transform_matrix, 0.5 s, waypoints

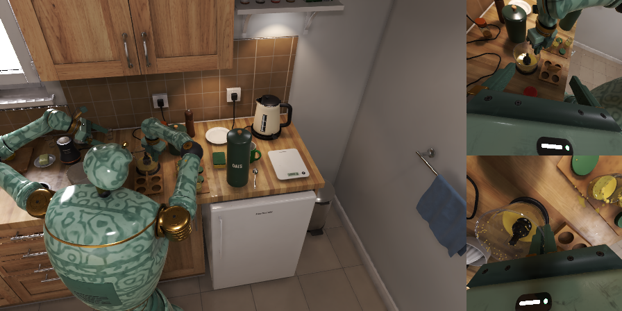R 562 26 88, 4 7 -100, -29 -95 -8, 4. L 454 191 279, 33 -71 -62, -89 -46 5, 110. Base. Camera -591 -523 1215, 74 10 -67, 16 -99 2
right matrix: 0.956 -0.291 0.040 0.562 -0.293 -0.954 0.067 0.026 0.018 -0.075 -0.997 0.088; gripper: 0.004
left matrix: 0.320 -0.889 0.328 0.454 -0.538 -0.455 -0.710 0.191 0.780 0.051 -0.624 0.279; gripper: 0.110
base: 0.000 0.000 0.000

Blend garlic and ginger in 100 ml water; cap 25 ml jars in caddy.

right matrix: 0.956 -0.291 0.037 0.563 -0.293 -0.953 0.079 0.027 0.012 -0.086 -0.996 0.073; gripper: 0.000
